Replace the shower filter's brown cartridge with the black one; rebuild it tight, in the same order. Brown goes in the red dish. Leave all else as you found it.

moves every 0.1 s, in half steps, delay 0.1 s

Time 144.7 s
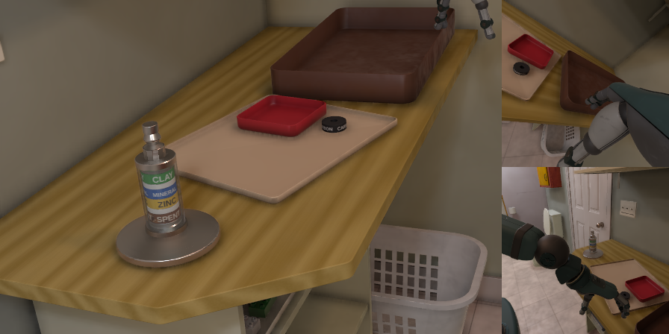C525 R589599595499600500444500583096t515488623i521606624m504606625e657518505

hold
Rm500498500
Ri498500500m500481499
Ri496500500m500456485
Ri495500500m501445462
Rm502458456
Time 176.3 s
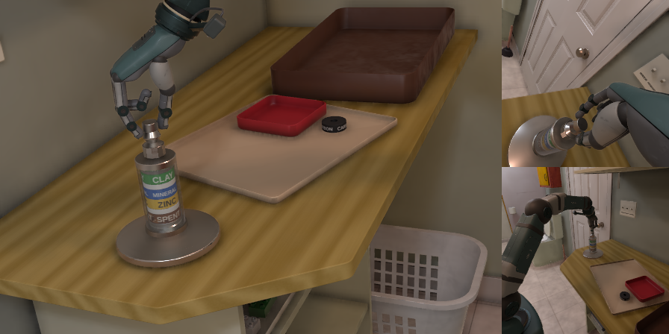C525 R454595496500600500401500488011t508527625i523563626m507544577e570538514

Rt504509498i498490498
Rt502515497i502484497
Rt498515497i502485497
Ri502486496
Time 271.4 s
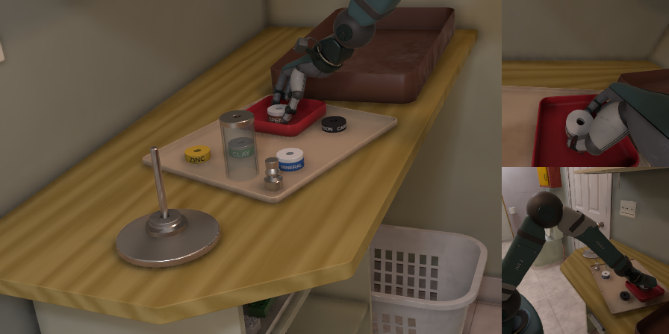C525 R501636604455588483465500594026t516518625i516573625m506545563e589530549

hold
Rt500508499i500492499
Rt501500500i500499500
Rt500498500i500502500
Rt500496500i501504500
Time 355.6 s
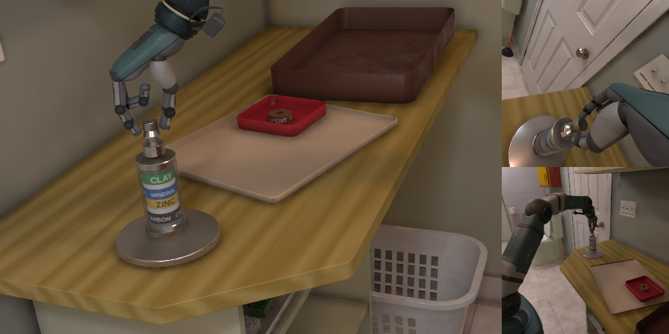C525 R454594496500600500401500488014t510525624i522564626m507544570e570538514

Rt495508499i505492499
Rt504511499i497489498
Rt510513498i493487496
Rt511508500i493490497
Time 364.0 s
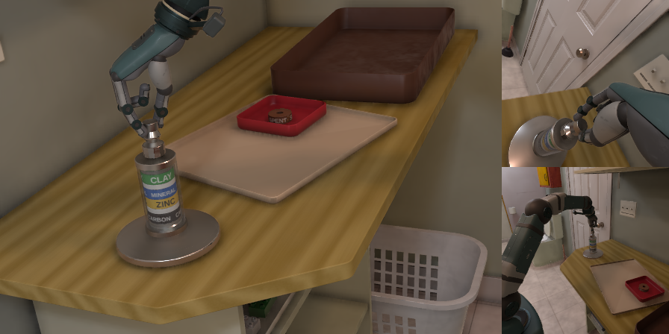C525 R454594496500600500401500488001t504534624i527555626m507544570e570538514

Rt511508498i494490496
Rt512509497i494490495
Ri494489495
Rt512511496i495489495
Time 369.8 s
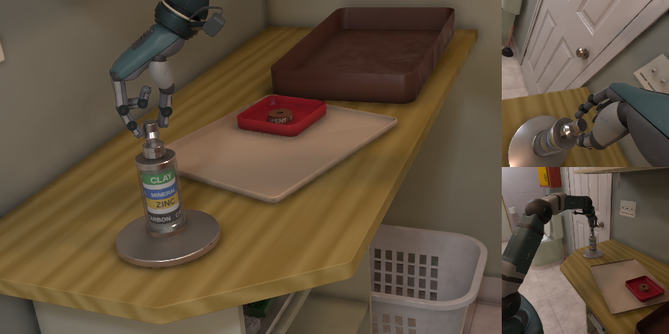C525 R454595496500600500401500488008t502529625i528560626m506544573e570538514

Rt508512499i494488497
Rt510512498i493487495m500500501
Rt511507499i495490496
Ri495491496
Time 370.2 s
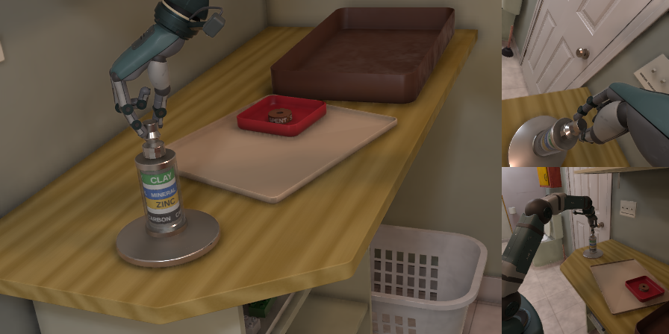C525 R454595496500600500401500488000t503536624i527556626m506544575e570538514

Rt512507499i495491496m500500501
Rt512508498i494490496
Rt512509497i494489495
Rt512510496i494489495
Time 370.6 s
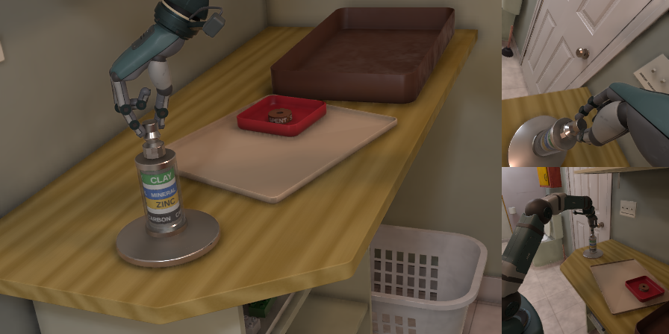C525 R454595496500600500401500488004t506532625i524558626m506544576e570538514

Rt511512496i495488495
Rt510513496
Rt509514496i500487496
Rt504499500i499502500
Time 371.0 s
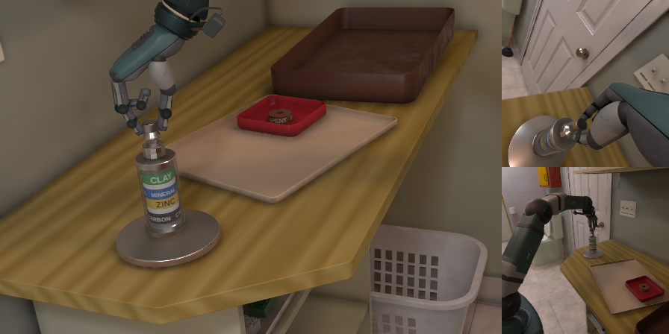C525 R454595496500600500401500488008t513529625i516560626m506544576e570538514

Rt503496500i500505500
Rt500496499
Rt495498499i504502499
Rt489501500i510499500
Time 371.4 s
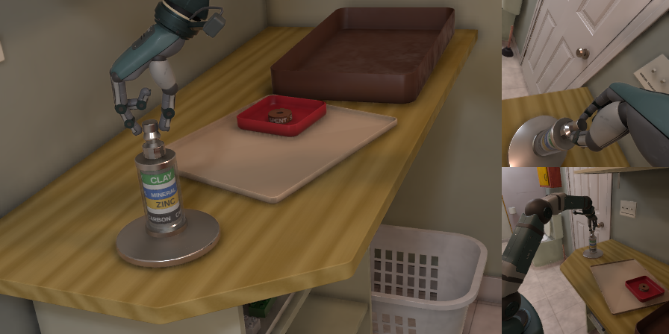C525 R454594496500600500401500488014t516526624i516564626m506544576e570538514

Rt486505500i513495500
Rt489508500i510493500
Rt496509500i503492499
Rt505511499i496489497
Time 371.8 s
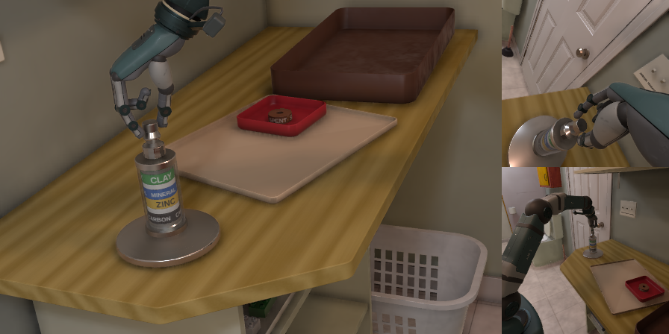C525 R454594496500600500401500488006t501530624i529559626m506544576e570538514

Rt510513498i493487496
Rt511507499i494490497
hold
Rt511507499
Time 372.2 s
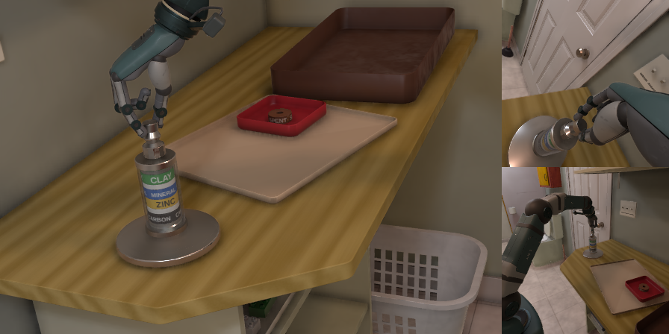C525 R454594496500600500401500488001t504534624i526556626m506544576e570538514

Rt511508498i495490496
Rt511509497i494490495
Rt512510497i494490495
Rt512511496i495489495
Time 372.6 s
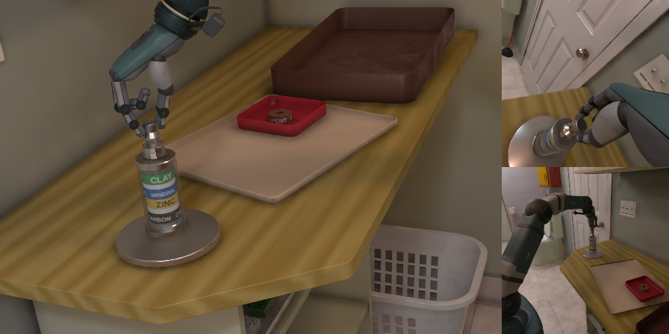C525 R454595496500600500401500488005t507531624i522558626m506544576e570538514

hold
Rt509513496i498487496
Rt504500500i498501500
Rt503497500i498504500
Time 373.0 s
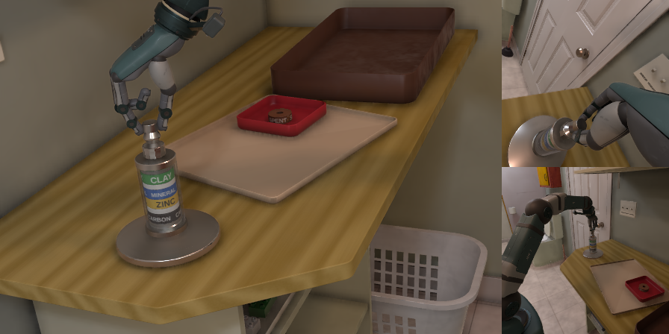C525 R454595496500600500401500488008t514529624i516560626m506544576e570538514

Rt502496500i499505500
Rt499497500i502503500
R500500500t492500500i508500500
Rt487504500i513496500
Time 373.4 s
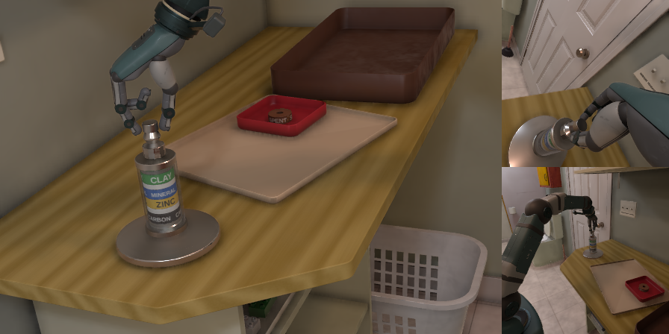C525 R454594496500600500401500488014t515525625i516564626m506544576e570538514

Rt486507500i512493500
Rt493508499i507493499
Rt502510499i499490498
Rt509512498i494488496
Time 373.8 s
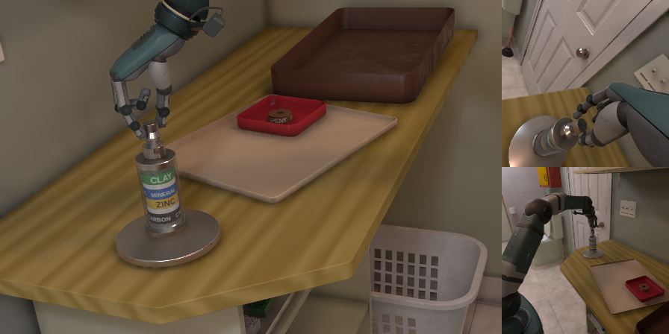C525 R454595496500600500401500488004t501532624i530557625m506544576e570538514

Rt510512498i493487496
Rt510507500i494491497
Rt511506499
Rt511507499i494491496
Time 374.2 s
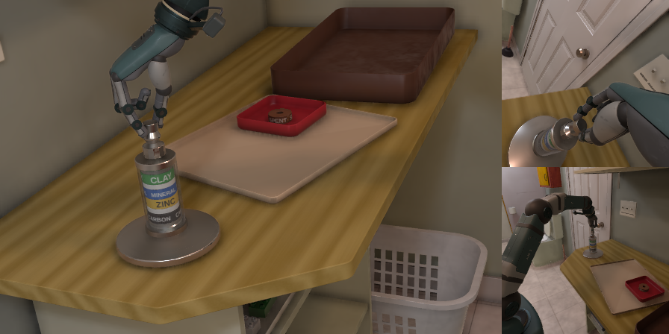C525 R454594496500600500401500488001t504534624i527556626m506544576e570538514

Rt512508497i494490495
Rt512510497i494490495
Rt512511496i495489495
Rt511512496i496488495
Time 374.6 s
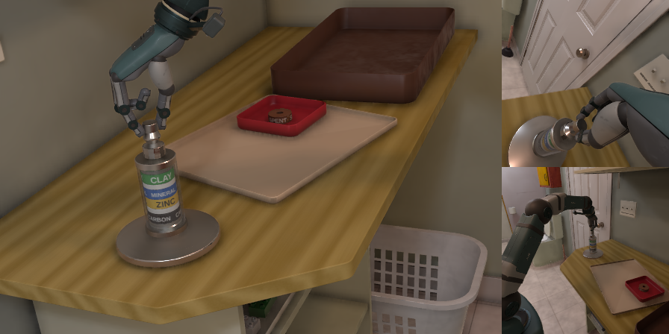C525 R454595496500600500401500488006t509530625i521559626m506544576e570538514

hold
Rt508514496i500487496
Rt503498500i500502500
Rt502496500i500505500
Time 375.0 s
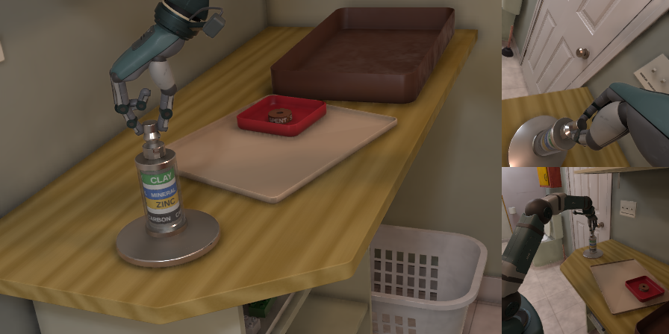C525 R454595496500600500401500488009t515529625i516560626m506544576e570538514

Rt499496500
Rt494498500i505502500
Rt488502500i511498500
Rt485506500i513494500
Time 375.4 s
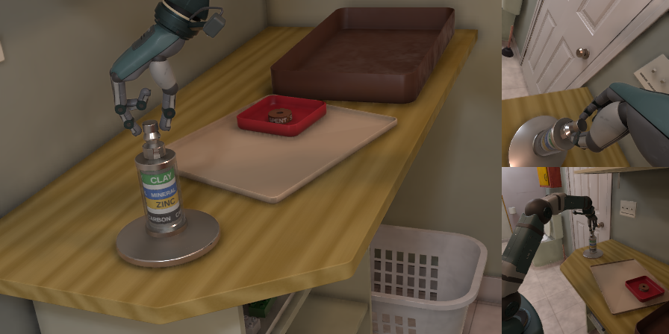C525 R454595496500600500401500488015t512525625i518564626m506544576e570538514

Rt490508500i509493500
Rt499510500i502491499
Rt507512499i495488497
Rt510513498i493487496
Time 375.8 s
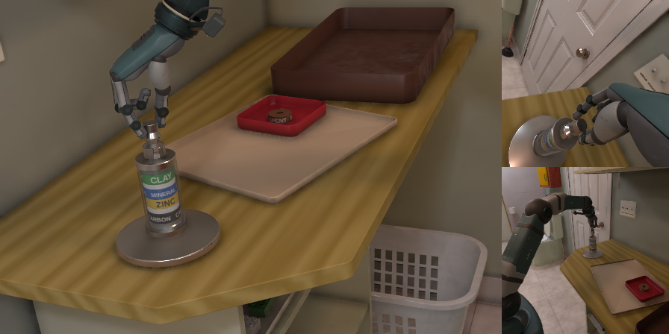C525 R454595496500600500401500488001t502534625i529556625m506544576e570538514

Rt511507499i494490497
Ri495491496
Rt511507498i494491495
Rt511509497
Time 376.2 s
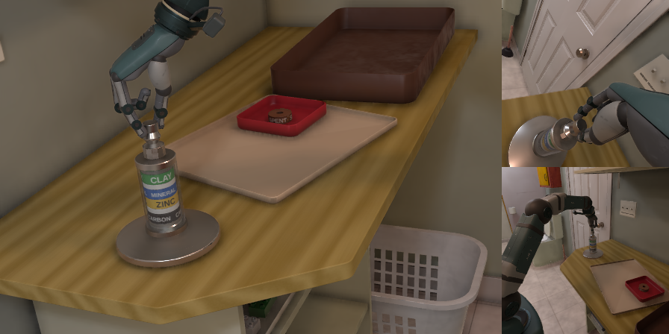C525 R454595496500600500401500488002t505533625i526556626m506544576e570538514

Rt511510497i494490495
Rt512511497i495489496
Rt511512496i495489495
Rt510513496i497488496
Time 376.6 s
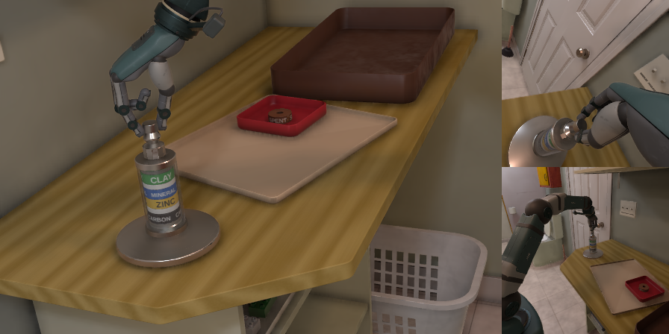C525 R454595496500600500401500488007t510530625i519559626m506544576e570538514

Rt508514496
Rt503499499i499501500
Rt502496500i499504500
Ri499505500
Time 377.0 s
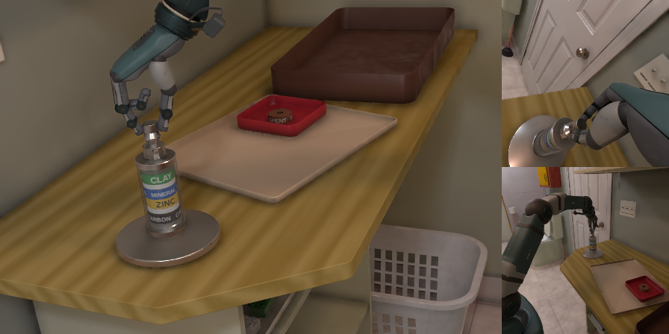C525 R454595496500600500401500488010t515528625i515561626m506544576e570538514

Rt497498500i503503500
Rt490501500i509500500
Rt485505500i513495500
Rt487507500i512493500
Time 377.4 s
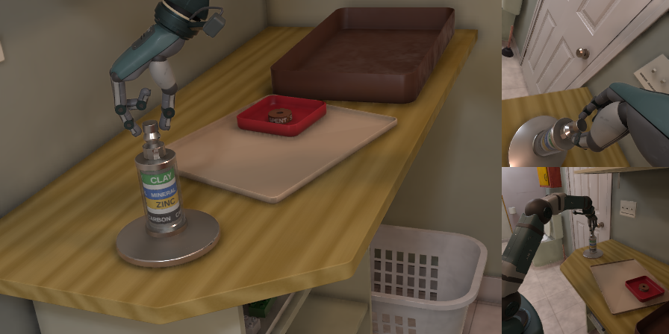C525 R454595496500600500401500488013t509526625i521564626m506544576e570538514

Rt495508499i505492499
Rt504511499i497490498
Rt510513498i493487496
Rt511508500i494490497
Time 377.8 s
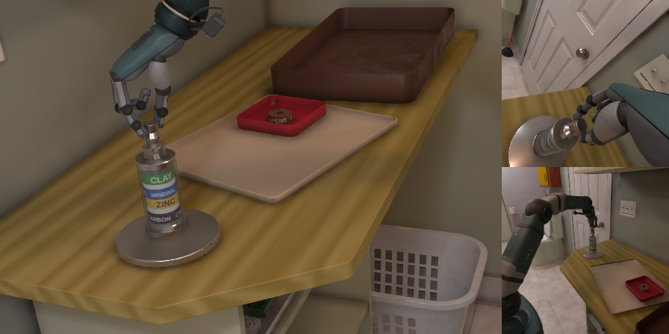C525 R454595496500600500401500488000t502535624i528555625m506544576e570538514

Rt511506499
Ri495491496
Rt511508498i495490495
Rt511509497i494490495
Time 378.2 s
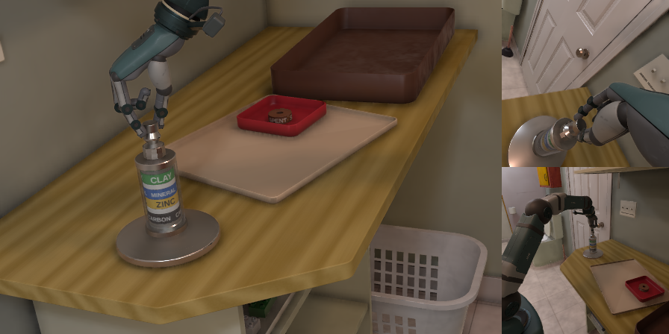C525 R454595496500600500401500488002t505533625i526557626m506544576e570538514

Rt512510497i494490495
Rt512511496i495489495
Rt511512496i496488495
Rt510513496i498487496
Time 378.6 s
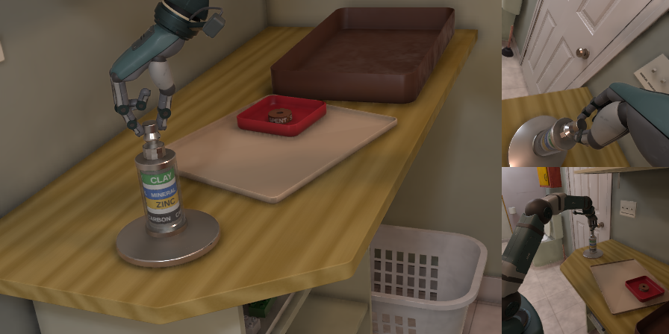C525 R454595496500600500401500488007t510530624i519560626m506544576e570538514

Rt505500500i498500500
Rt503498500i499503500
Rt502496500i499504500
Rt499497500i501503500
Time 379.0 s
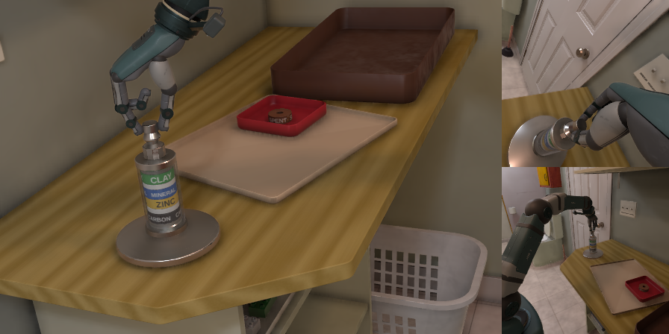C525 R454595496500600500401500488011t515527625i515562626m506544576e570538514

Rt493499500i507501500
Rt487503500i512497500
Rt486507500i513494500
Rt492508499i508493499
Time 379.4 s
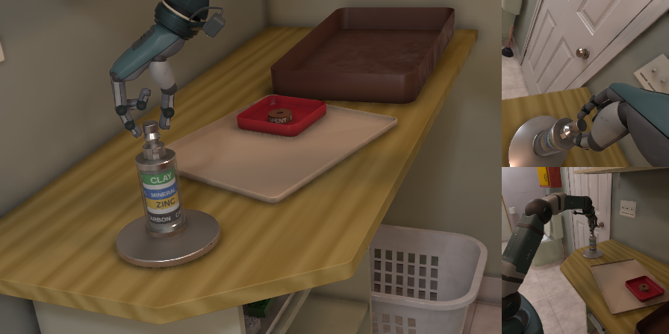C525 R454595496500600500401500488012t506526625i524562626m506544576e570538514

Rt500510499i500491498
Rt508512499i495488497
Rt510512498i493487496
Rt510507499i494490497
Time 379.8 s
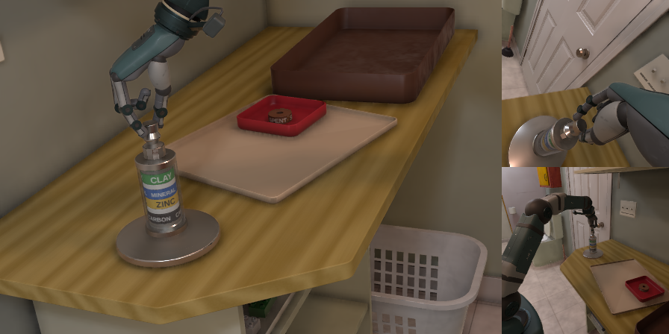C525 R454595496500600500401500488000t503535624i528555625m506544576e570538514

Rt510507499
Ri495491496
Rt510508499
hold
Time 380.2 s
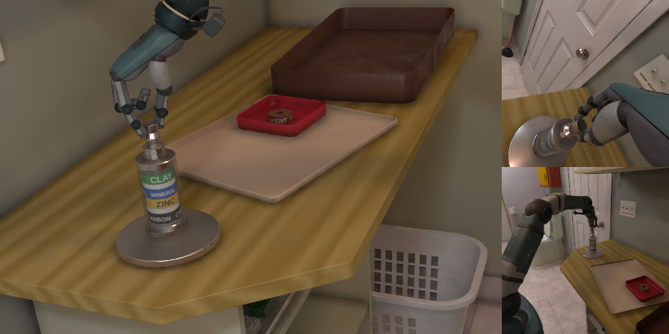C525 R454594496500600500401500488002t505533625i526556626m506544576e570538514

Rt510509498i496490496
hold
Rt510510498i496490496
hold
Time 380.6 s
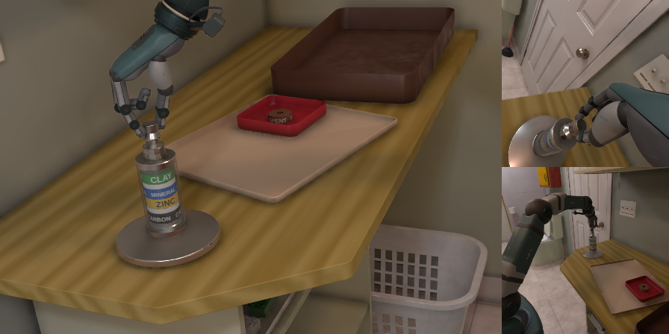C525 R454595496500600500401500488004t507532625i524558626m506544576e570538514

Rt499499499i500501499
Rt497496499i502503499
Ri503503499
Rt497499500i504501500
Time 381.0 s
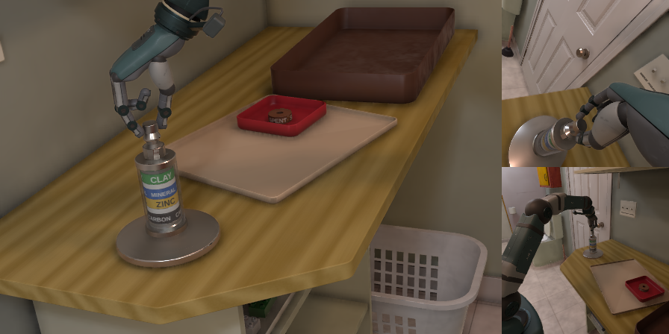C525 R454595496500600500401500488008t506529624i524560625m506544576e570538514

Rt496502500i504499500
Rt495504500i504497500
Rt497505500i503496500
Rt501506500i500494499
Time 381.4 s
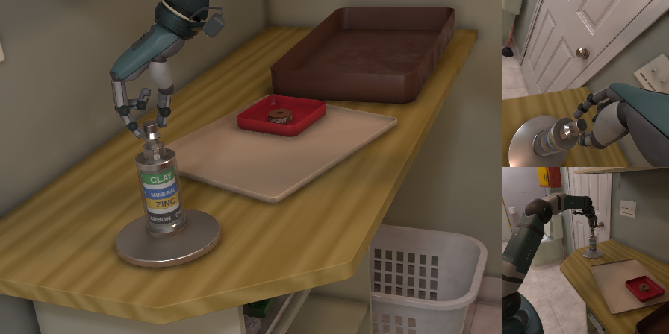C525 R454595496500600500401500488007t501530624i529559625m506544576e570538514

Rt507509500i495490498
Rt510512499i492487497
Rt511507499i494490497
Ri495491497
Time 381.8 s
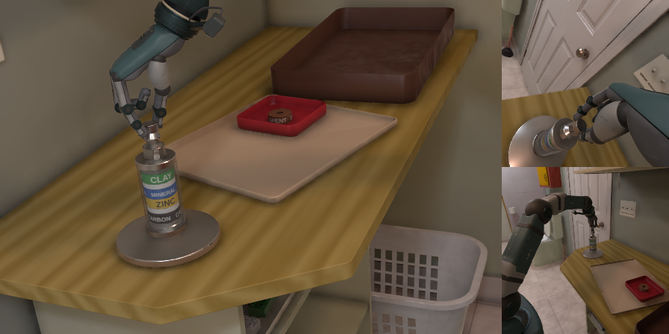C525 R454594496500600500401500488000t503536624i527555626m506544576e570538514

hold
hold
Rt509508499
Ri497491496
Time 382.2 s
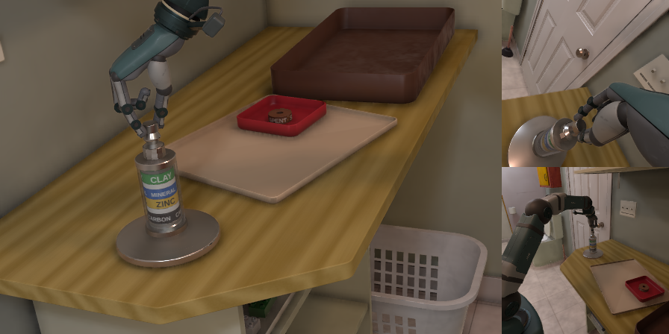C525 R454594496500600500401500488002t504533625i526556626m506544576e570538514

hold
hold
hold
Rt506511498i496489496
